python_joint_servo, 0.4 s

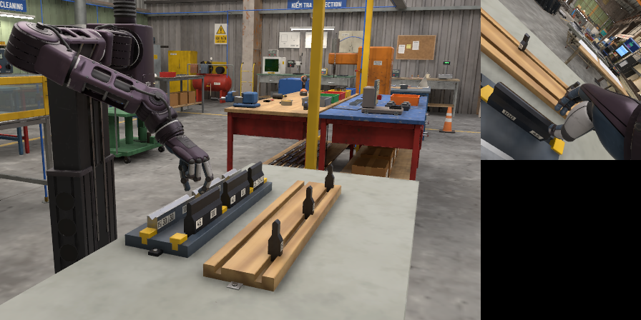R joints 82 103 -111 123 38 -41 64, 346 -426 125, 1 0 -100, 95 -31 1, 24, tips 12 21 105, 20 58 105, 5 58 105, -9 34 54, -18 33 49. Torso joints 773. Base. Camera 542 -1367 404, -10 97 -22, 99 11 2
arm.servo_j([1.438, 1.806, -1.946, 2.146, 0.657, -0.718, 1.112])
arm.gripper.move(0.024)
arm.move_thumb(0.012, 0.021, 0.105)
arm.move_index(0.020, 0.058, 0.105)
arm.move_middle(0.005, 0.058, 0.105)
arm.move_ring(-0.009, 0.034, 0.054)
arm.move_little(-0.018, 0.033, 0.049)
torso.move(0.773)
base.move(0.000, 0.000, 0.000)

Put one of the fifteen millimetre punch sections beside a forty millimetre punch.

arm.servo_j([1.452, 1.758, -1.902, 2.188, 0.677, -0.811, 1.146])
arm.move_ring(-0.008, 0.033, 0.056)
arm.move_little(-0.018, 0.033, 0.050)
